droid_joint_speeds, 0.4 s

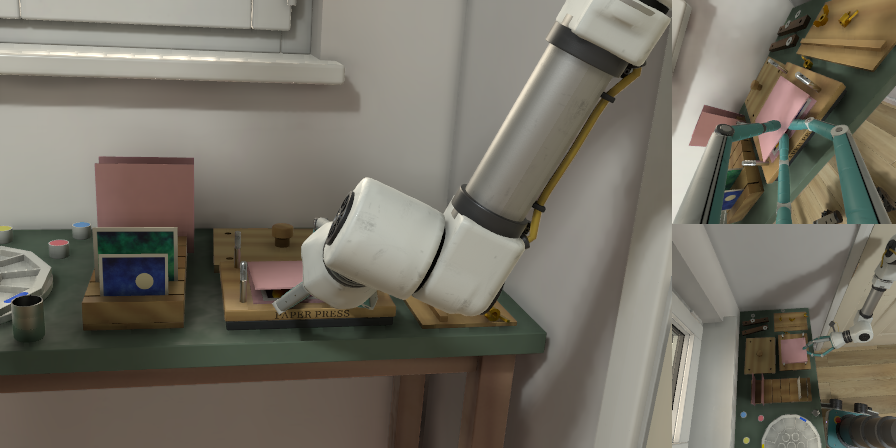R joints 41 75 -123 100 -80 -52 -27, 361 -341 46, 84 22 -50, -49 -13 -86, 13, tips 0 -12 200, 11 7 199, -11 7 199. Torso joints 484. Base. Camera -451 -380 380, 95 2 -30, 4 -100 5

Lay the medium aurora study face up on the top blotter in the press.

[0.12, 0.16, 0.04, 0.25, 0.43, 0.45, -0.42, 0.93, 0.000, 0.000, 0.000, 0.000, 0.000, 0.000, 0.000, 0.000, 0.000, 0.000, 0.000, 0.000, 0.000]
